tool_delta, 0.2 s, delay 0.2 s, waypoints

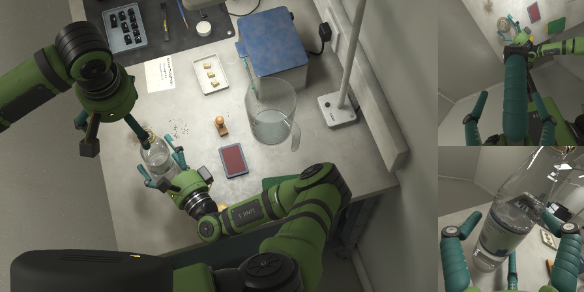R -252 1209 553, -58 0 82, 41 -86 29, 102. L -243 865 446, 0 100 0, 96 0 27, 102. Camera 1293, -8 90 42, 100 9 0

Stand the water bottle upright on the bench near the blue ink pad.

R497502479500500500500 L500500500
